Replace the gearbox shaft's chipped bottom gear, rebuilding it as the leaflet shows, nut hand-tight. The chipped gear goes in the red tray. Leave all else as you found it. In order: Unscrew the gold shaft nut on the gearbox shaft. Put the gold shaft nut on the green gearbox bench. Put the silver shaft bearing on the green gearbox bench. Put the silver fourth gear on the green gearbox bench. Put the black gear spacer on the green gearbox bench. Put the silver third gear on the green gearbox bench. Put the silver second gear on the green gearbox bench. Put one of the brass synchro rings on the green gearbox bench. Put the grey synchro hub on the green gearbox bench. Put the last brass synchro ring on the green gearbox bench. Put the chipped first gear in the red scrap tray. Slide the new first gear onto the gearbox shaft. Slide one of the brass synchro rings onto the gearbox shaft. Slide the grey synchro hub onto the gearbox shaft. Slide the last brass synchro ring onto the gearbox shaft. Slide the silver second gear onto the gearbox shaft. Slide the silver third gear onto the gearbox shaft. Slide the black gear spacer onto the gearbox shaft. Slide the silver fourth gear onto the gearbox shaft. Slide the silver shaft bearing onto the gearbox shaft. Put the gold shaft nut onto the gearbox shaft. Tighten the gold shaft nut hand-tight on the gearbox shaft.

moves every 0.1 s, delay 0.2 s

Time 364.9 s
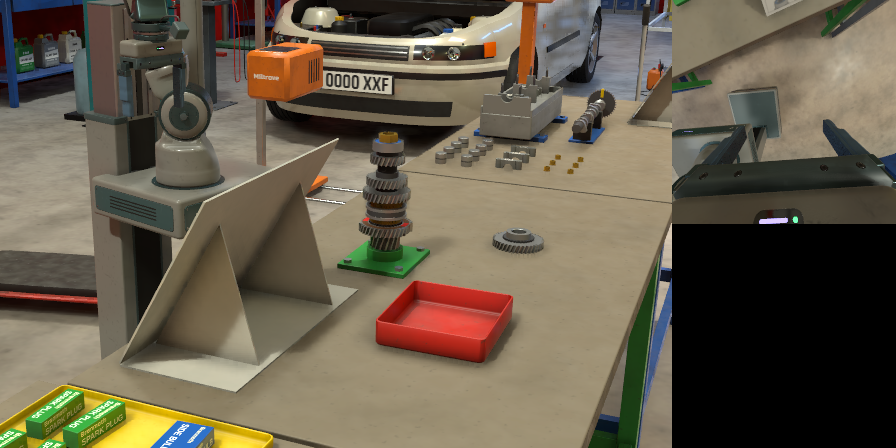C517 R417587693500600499436499423110e388515775

hold
R500498500
R500493500e500493500
R500487500e500485500
R500481500e500480500
R500476500e500479501
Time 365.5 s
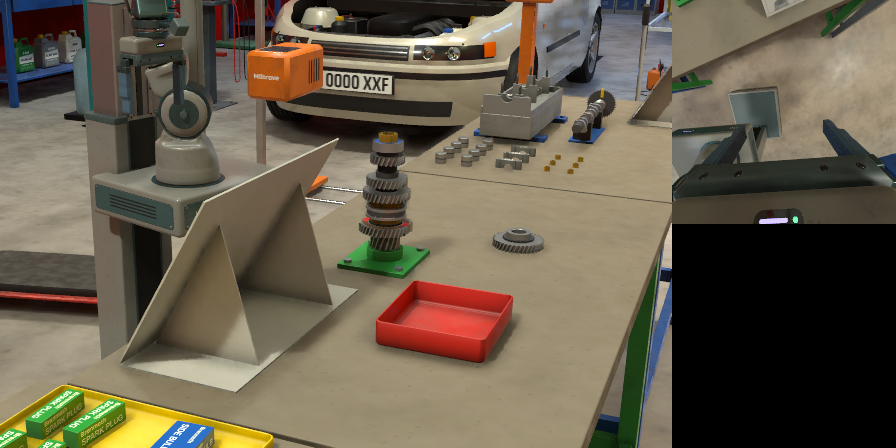C517 R417585693500600499436499423110e388514775

R500474500e500479501
R500477500e500479500
R500478500e500479500
R500478500e500479500
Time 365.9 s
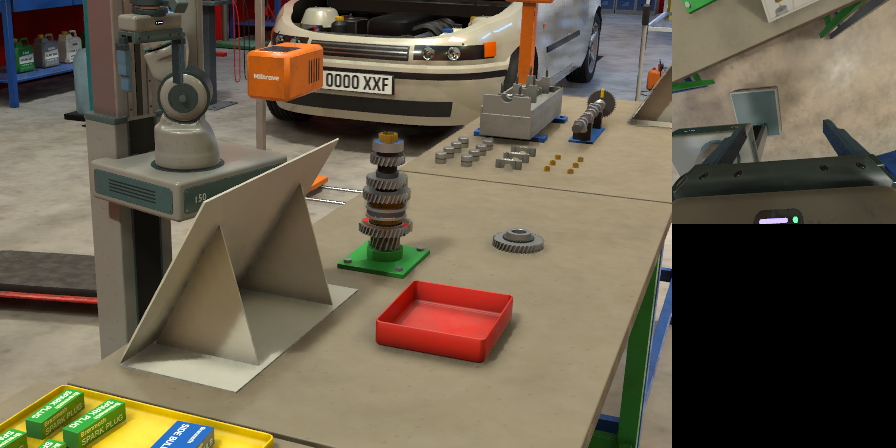C517 R417573693500600499436499423110e388503775

R500479500e500479500
R500480500e500479500
R500479500e500479500
R500479500e500479500
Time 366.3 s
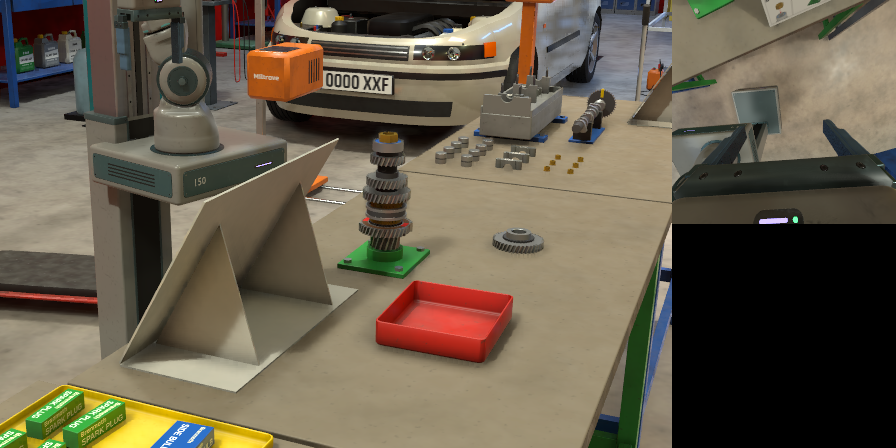C517 R417565693500600499436499423110e388496775

R500480500e500479500
R500480500e500479500
R500481500e500479500
R500485500e500479499
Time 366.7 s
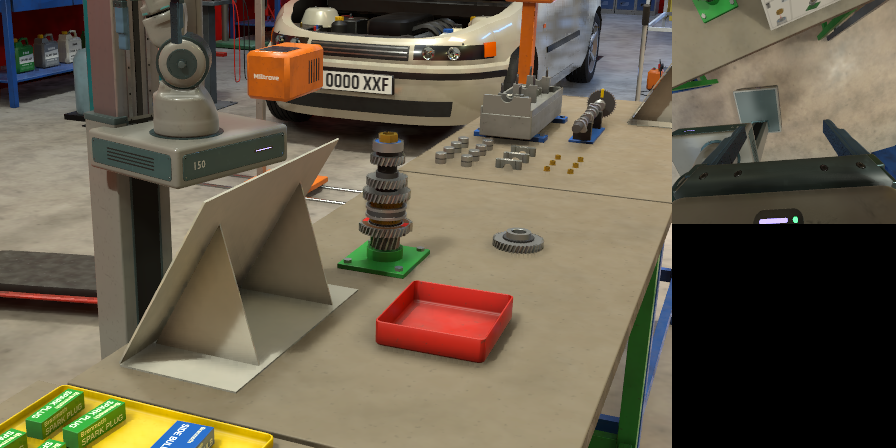C517 R417556693500600500436499423110e388487775

R500491500e500486499
hold
hold
hold
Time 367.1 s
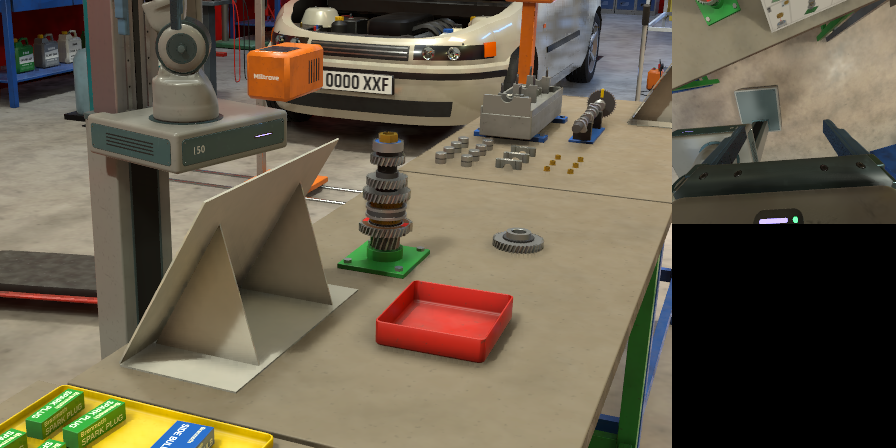C517 R417551693500600499436499423110e388479775

B501500496
B502500488
B504500477
B505500467
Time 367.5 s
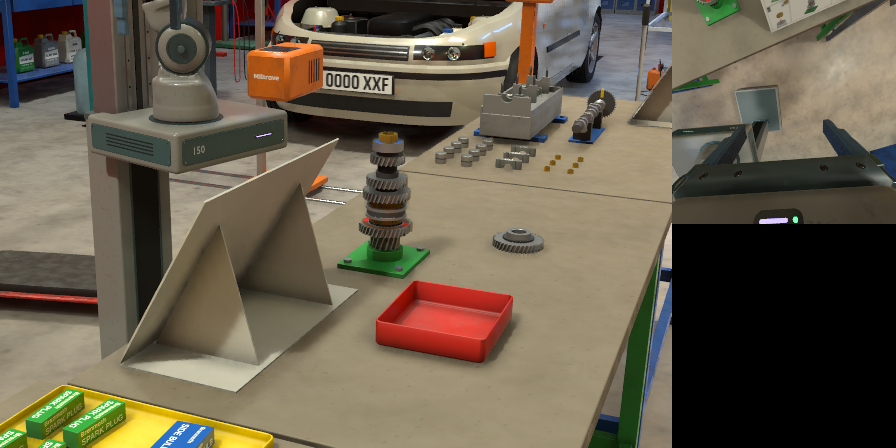C517 R416551692500600499435499424110e388479775

B507500458
B509500451
B510499443
B511499437
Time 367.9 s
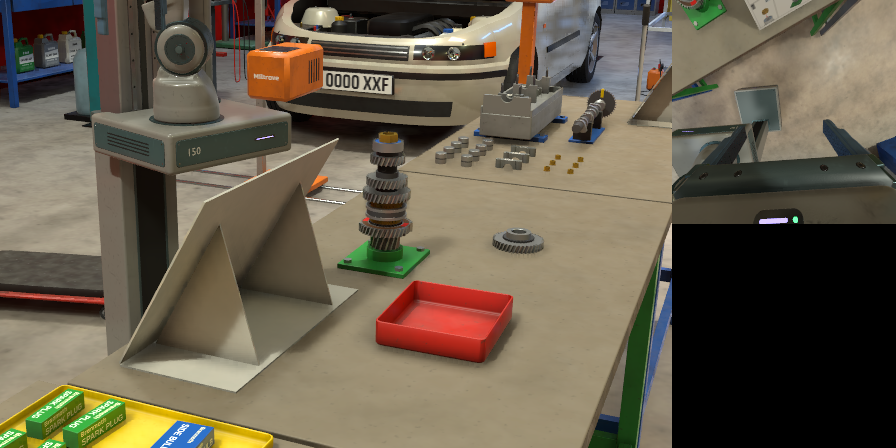C517 R406551690500600500426499432110e388479775

R499500500 B512499431
R499500500 B513499427
B513499422
B514499420
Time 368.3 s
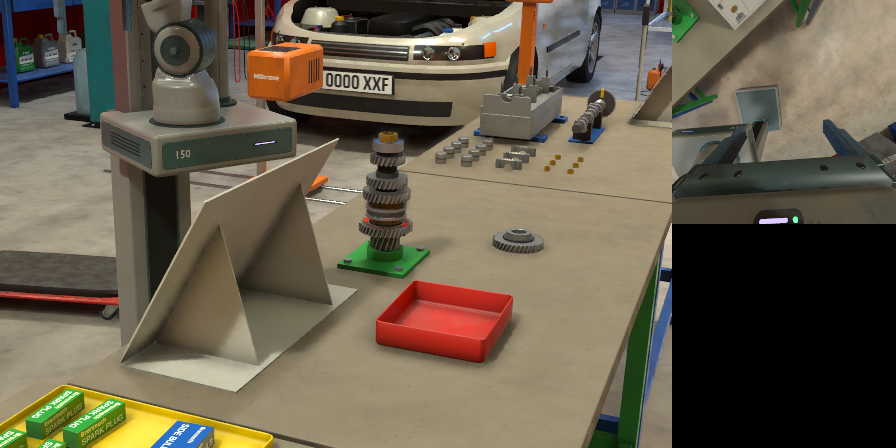C517 R391551689499600500416499446110e387479776

B514499418
B514499418
B514499418
B514499421
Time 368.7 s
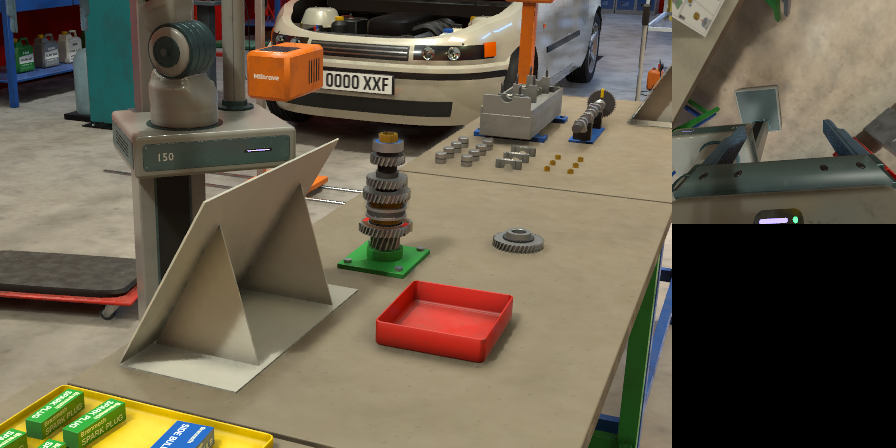C517 R367551692499600500404499471110e387479777

B513499424
B513499428
B512499433
B511499439
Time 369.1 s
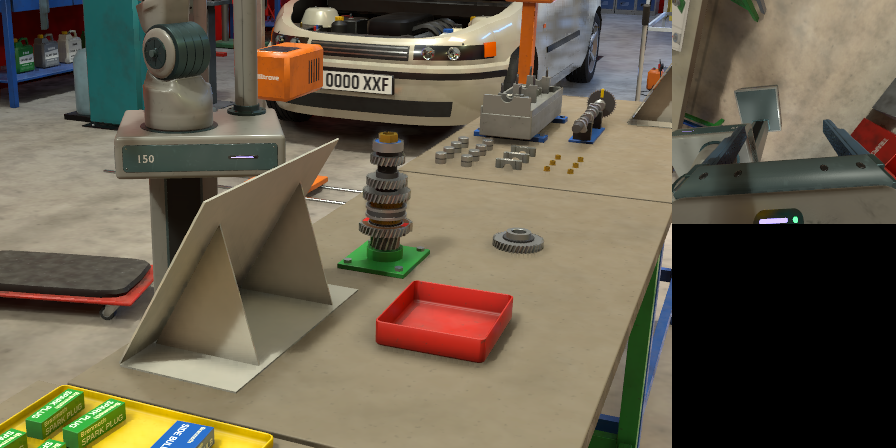C517 R348551700499600500400499493110e388479778

B509499446
B508499454
B506499463
B505499472
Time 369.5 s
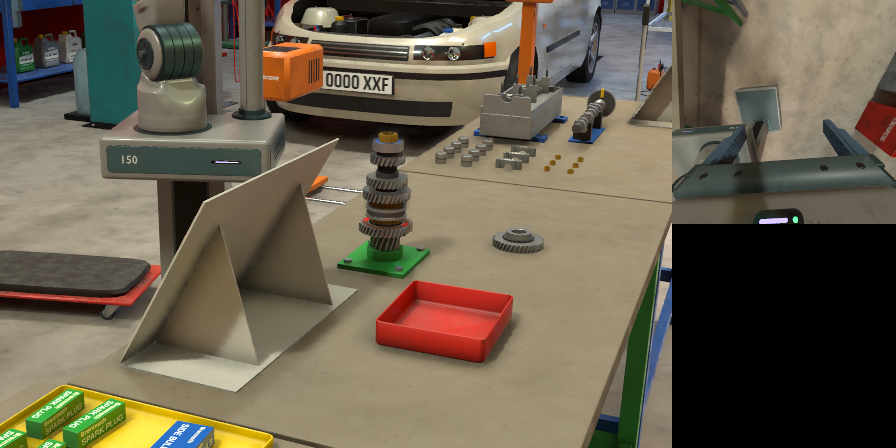C517 R336551708499600500401499510110e388479779

B503499482
R501500499 B502499491
hold
hold
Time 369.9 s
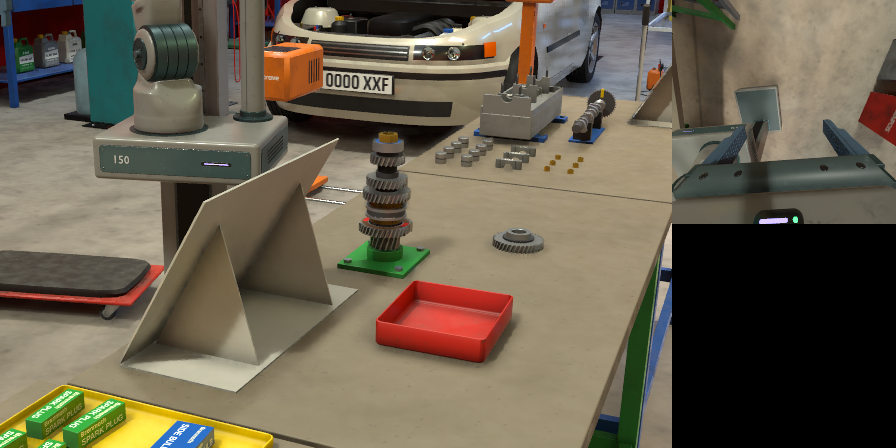C517 R332551712499600500401499516110e388479779

hold
B500500500
R501499498
R504497492500501501500
R510494483499502502500
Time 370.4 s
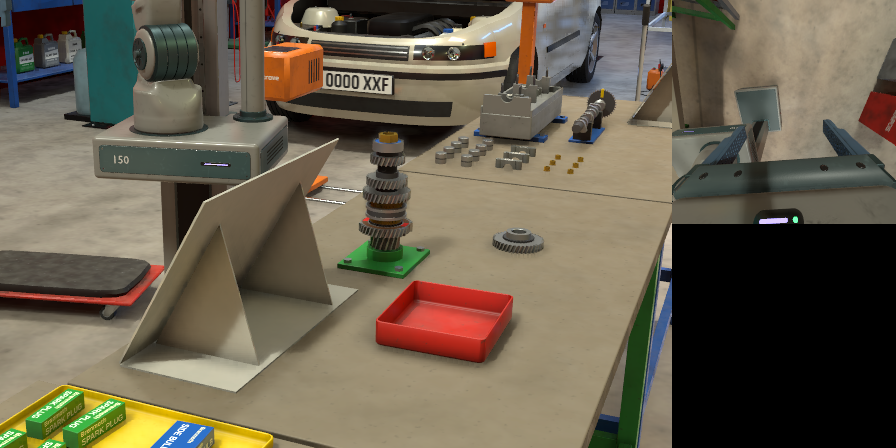C517 R332551711499600500401499516110e388479778

R518490471499503503500e507495487
R527487459498504504500e510494481
R537486449497505504500e516493475
R549486441496506504500e521493470
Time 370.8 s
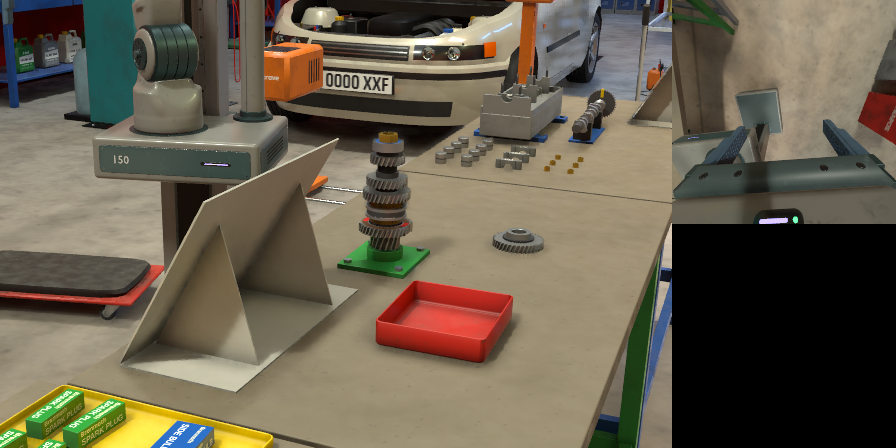C517 R336548704497600499402497519110e390478775

R563488436496506504500e525493467
R579493433496507504500e530494464
R594500435495507502500
R610508441495507500500
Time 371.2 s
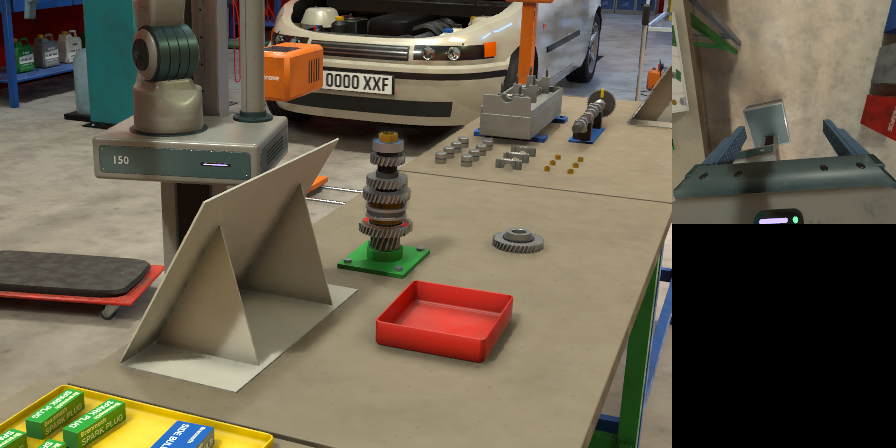C517 R361542676489599494405491529110e403474757

R622517451497507498500
R627525464498508497500
R623527478498510496500
R612525493497512496500
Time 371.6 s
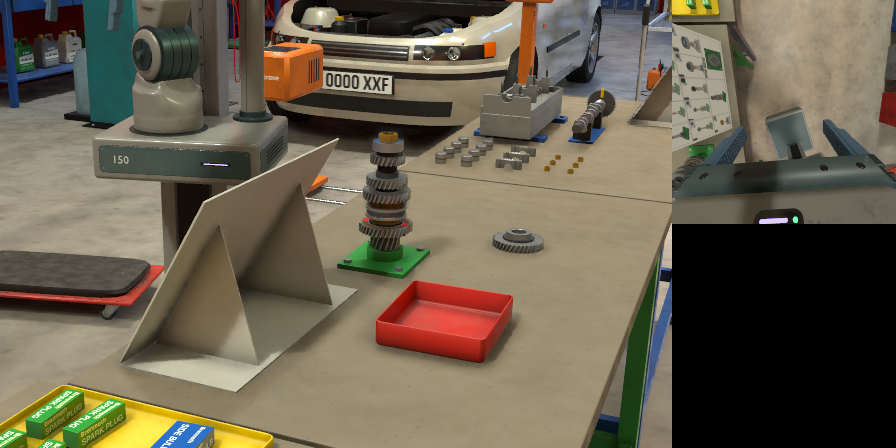C517 R409546651488599491409492540110e421475741

R603524504498513496500e532509486
R599524512499513495500e530510488
R594526520500512495500e531510491
R589526529501512495500e530511495
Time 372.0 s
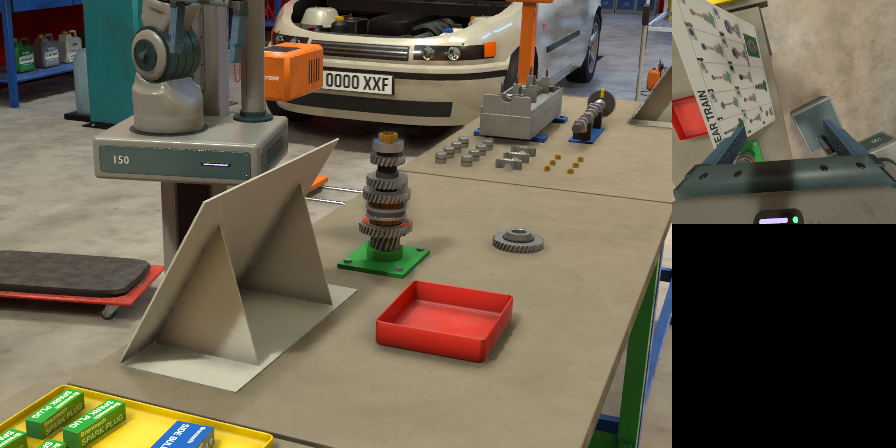C517 R452556647490599489416497554110e434478735

R581526534502512495500e528511496
R571525537503511495500e526511498
R562523538503510496500e523510499
R553521537503509497500e520510500
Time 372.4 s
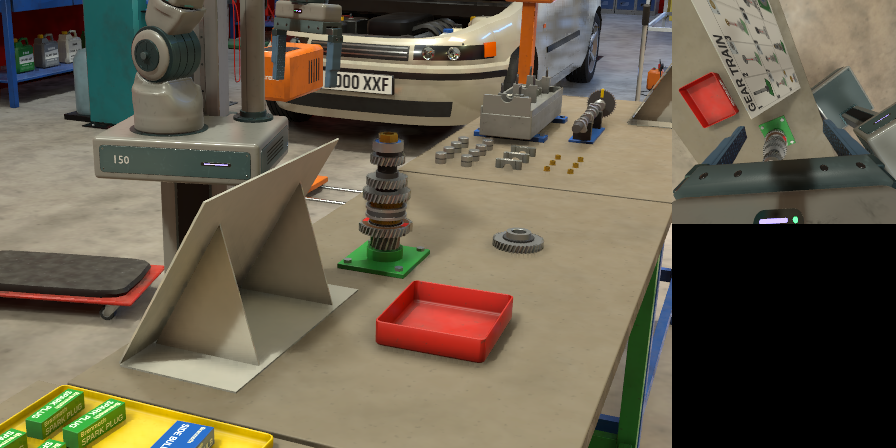C517 R495569660495600493428502570110e450484732

R543517533503508497500e517509500
R534514529503507498500e513507501
R524510523503505499500
R515507515502503499500
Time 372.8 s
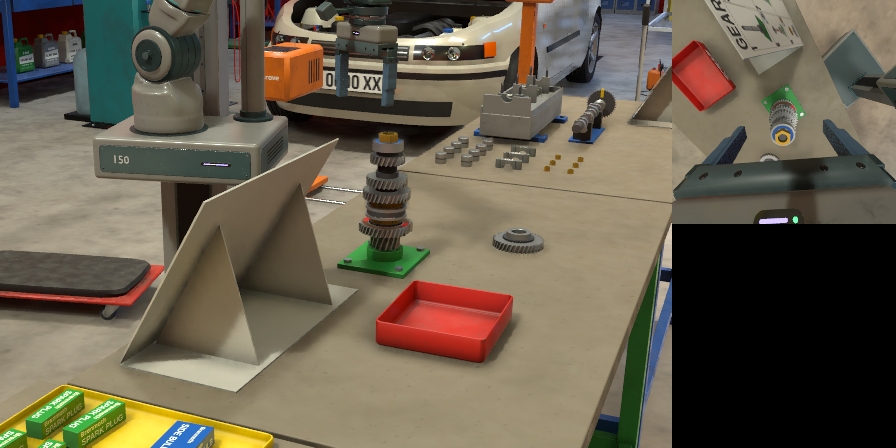C517 R517578675499600498438501579110e458488732

R507503508
hold
hold
hold
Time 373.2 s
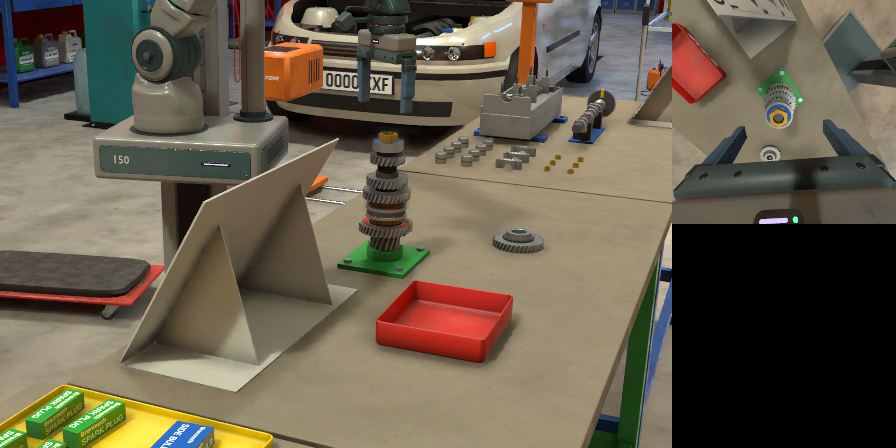C517 R523580680500600500442500581110e460489732

R501505498500500500483
R502511497500500500460
R504519495500500500460
R504524494500500500476
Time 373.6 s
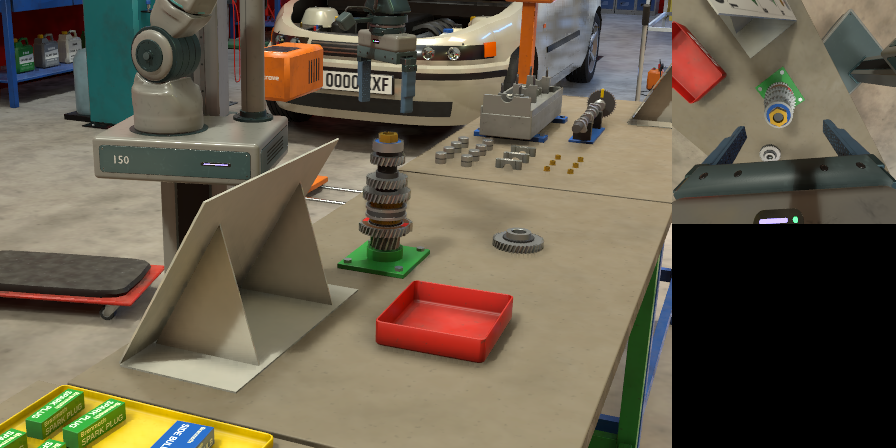C517 R523582680500600500442500581089e461490731

R502524496
R501520498
R500514500
R500509500
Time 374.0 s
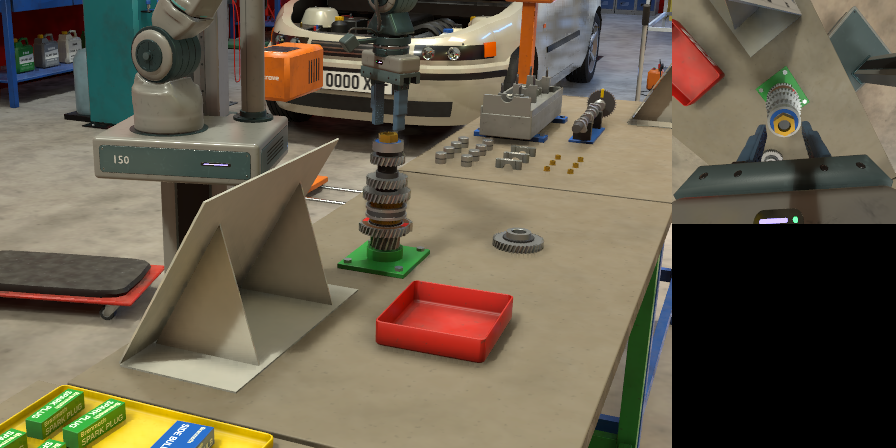C517 R525591678499600500442499581050e466494728

R500505500
hold
hold
hold
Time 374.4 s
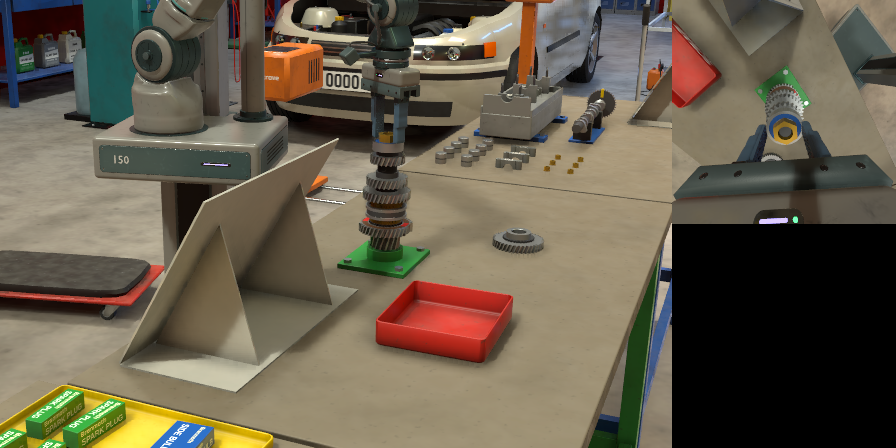C517 R525595678500600500442500581050e466495728

R499500501
R499500502
hold
hold
R500499500500500500460
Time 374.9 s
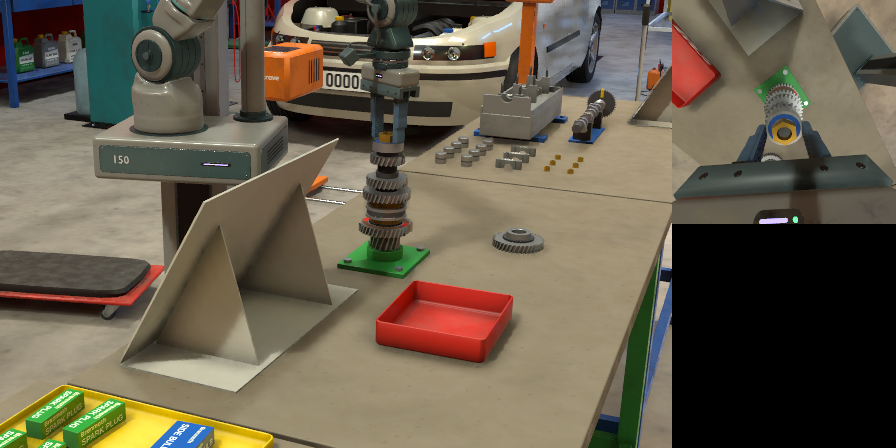C517 R525595678500600500442500581050e466495728

R500499500500500500460
R500500500500500500469
hold
R500500500500498500500
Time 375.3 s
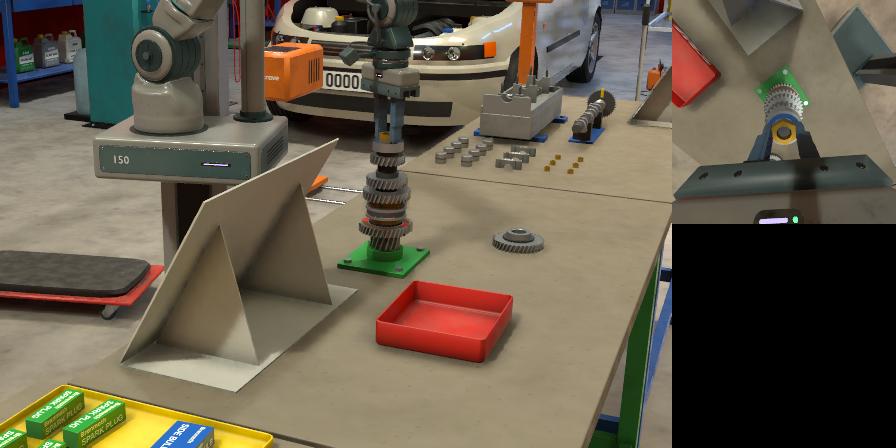C517 R525595678500600500441500581031e466495728

R500500500500488499500
R500500500500476499500
R500500500500461499500
R500499501500450499500
R499499501500446499500
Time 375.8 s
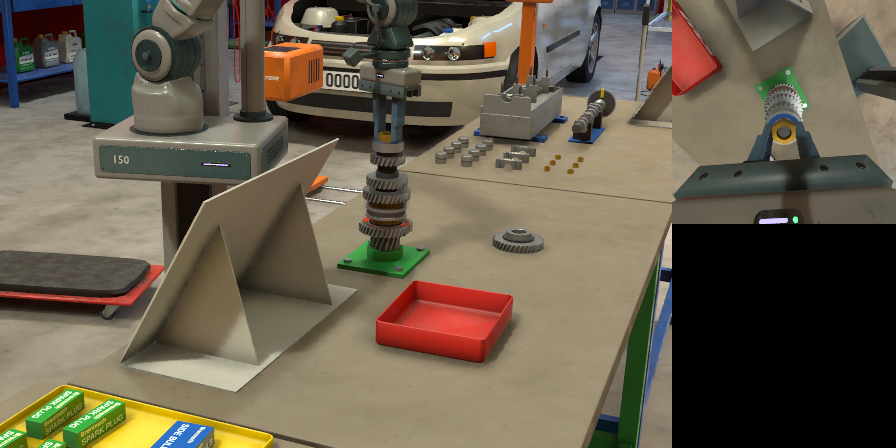C517 R525595678500600500429500570031e465494727

R499499501501445499500
R499499501501445499500
R499499501501446499500
R499499501501446499500
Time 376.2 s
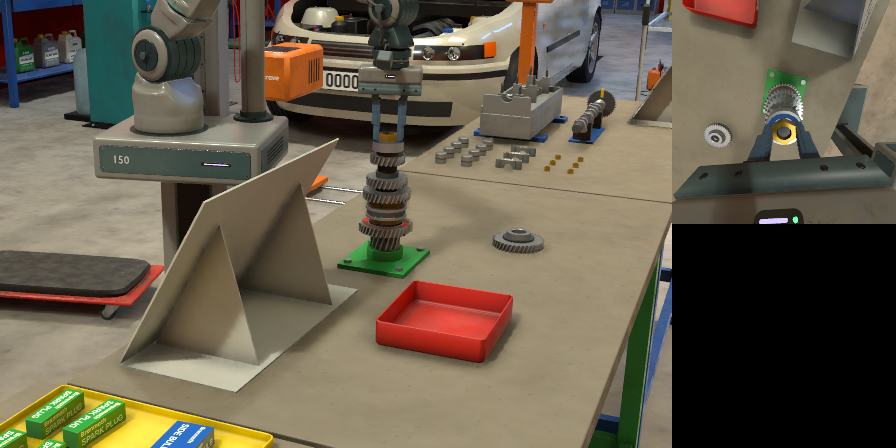C517 R525595678499600499401499489031e461494721

R499499501501445498500
R498499501502445498500
R498499501502446499500
R498499501501446499500
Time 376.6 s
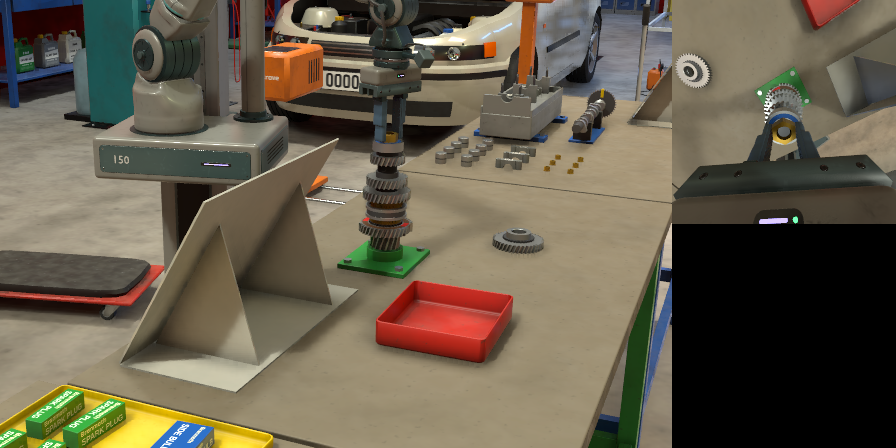C517 R525595678499600499440499420031e457495716

R498499501502445499500
R498499501502445499500
R498499501501446499500
R498499501501446499500
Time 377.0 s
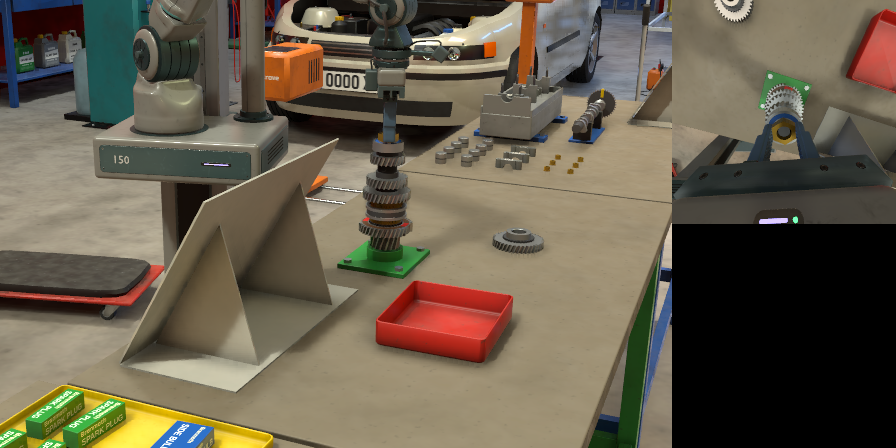C517 R525595678500600499518499402031e454496710

R498499501501445499500
R498498500501445499500
R498498500501446499500
R499498500501446499500
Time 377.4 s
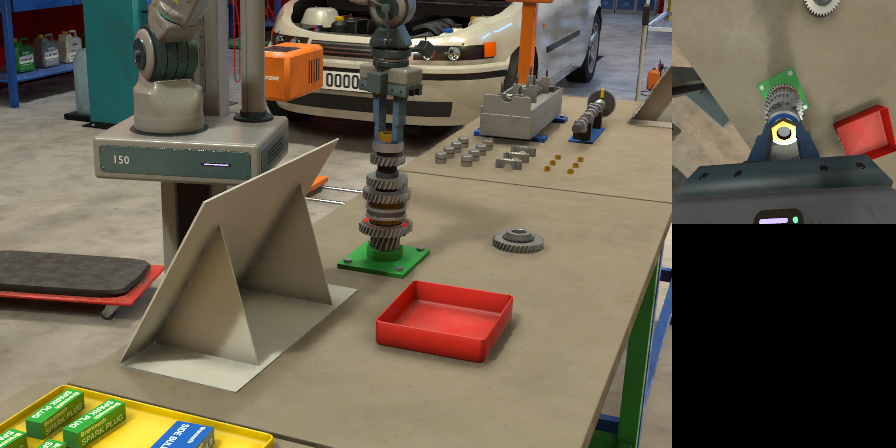C517 R525595678500600499584499446031e450498704

R499498500501447499500
R499498500501457499500
R499498500501469499500
R499498500501483499500
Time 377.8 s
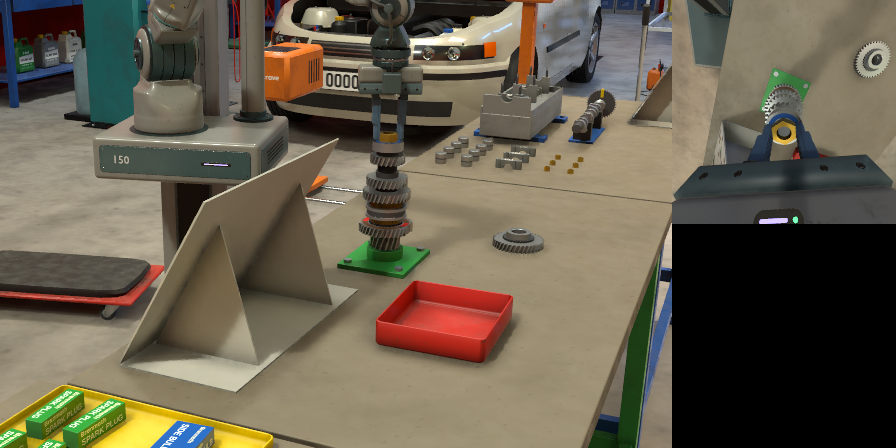C517 R525595678500600499598501521031e447502698

hold
hold
R499498500501501500518
hold
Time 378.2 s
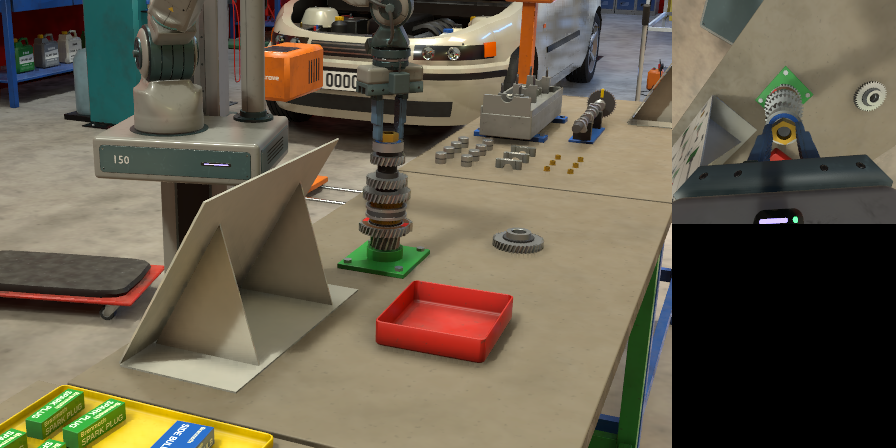C517 R525595678500600499591501542031e446502697

hold
hold
R500501501501502499500
R500500501500511500500
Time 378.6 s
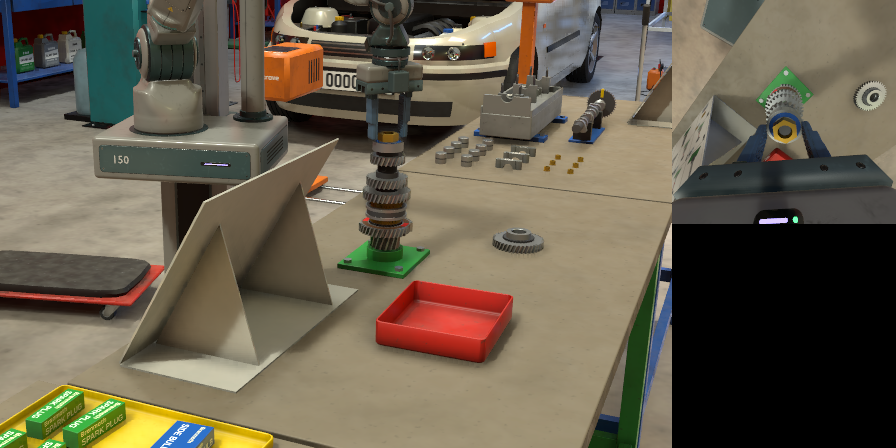C517 R525594678500600500591501541049e446502697

R500500500500523500500
R501500500500537500500
R500500500500548501500
R499500500500553501500
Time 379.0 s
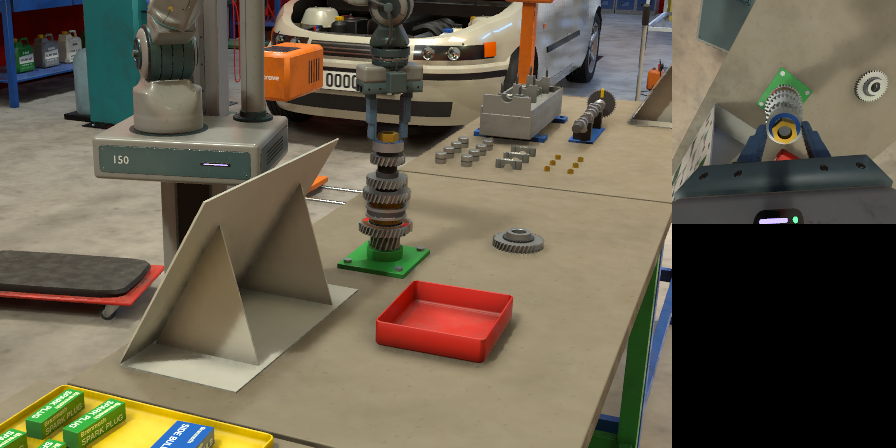C517 R525595678500600500597500525049e446501698

R500500500500553501500
R500500500500553501500
R500499500500554501500
R500499500500554501500
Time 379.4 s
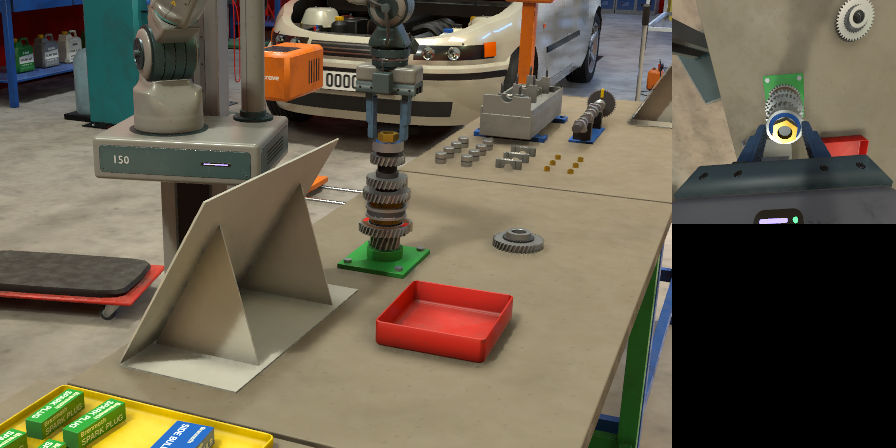C517 R525595678500600500582500443049e451498706

R500500500500553501500
R500500500500553501500
R499500500500554501500
R499500500500554501500
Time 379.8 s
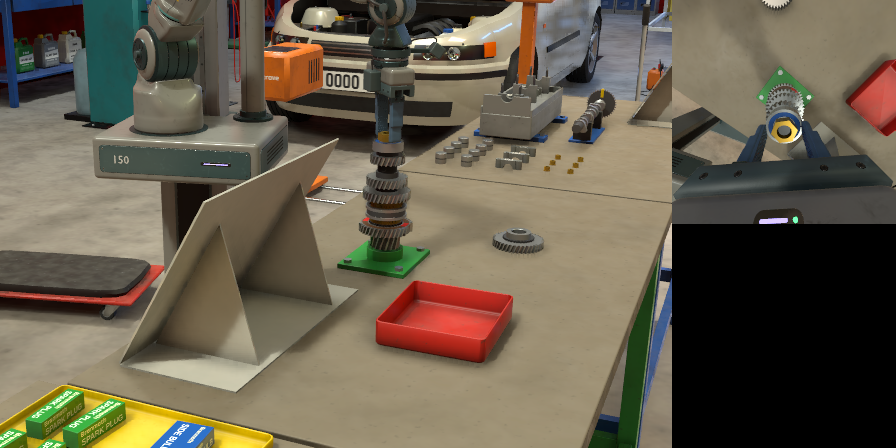C517 R525595678500600500526500403049e453496710

R500500500500553501500
R500500500500553501500
R500500500500553501500
R499500500500553501500
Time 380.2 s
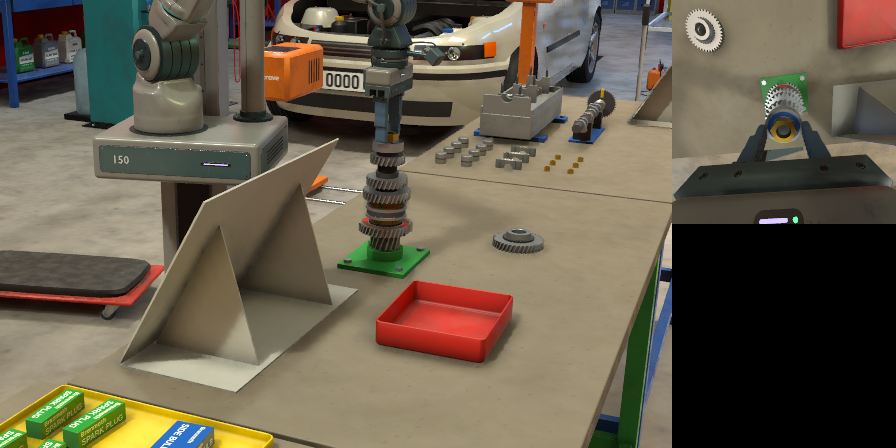C517 R525595678500600500440500420049e458495717

R500500500499553501500
R500500500499554501500
R500500500500554500500
R499500500500553500500
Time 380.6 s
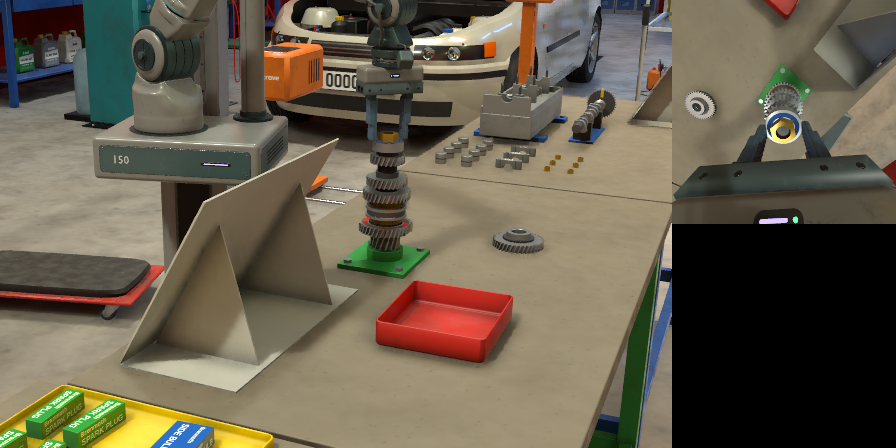C517 R525595678500600500401499488049e462494722

R499500500500553501500
R500500501500554501500
R500500500500554500500
R500500500500553500500
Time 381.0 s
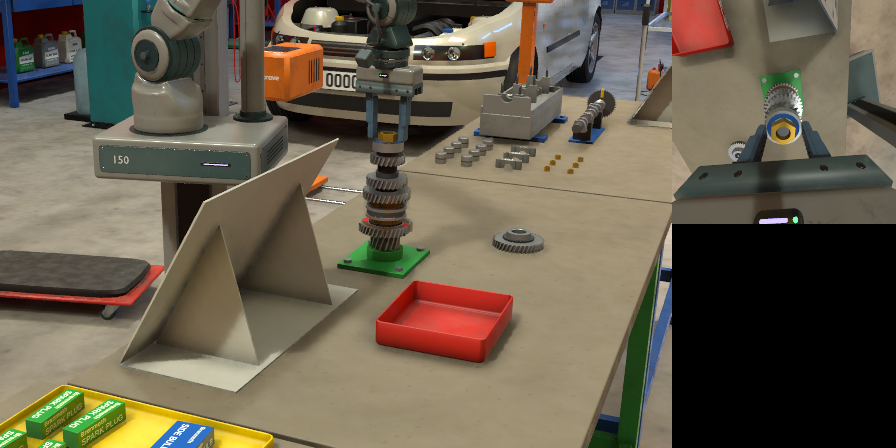C517 R525595678500600500423500563049e465494727

R500500500500551501500
R500500500500542501500
R500500500500531500500
R499499500499517500500
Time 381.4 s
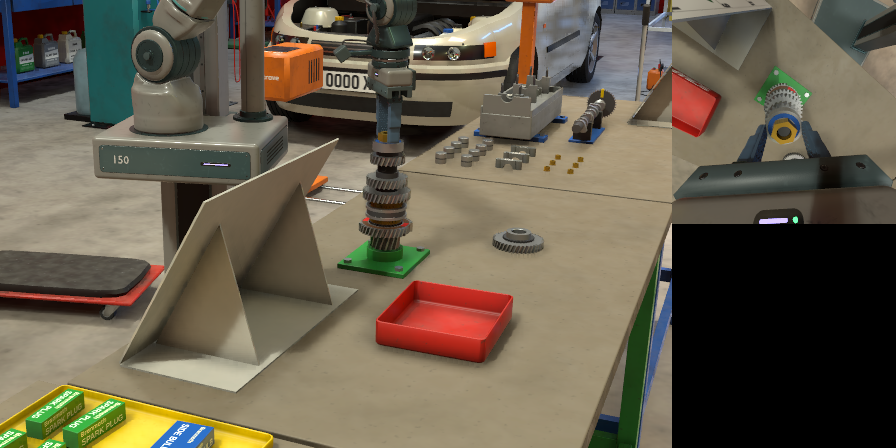C517 R525595678500600500481500598049e467495730

hold
R500500500500500500500
R500500500500499500460
R500500500500499500460
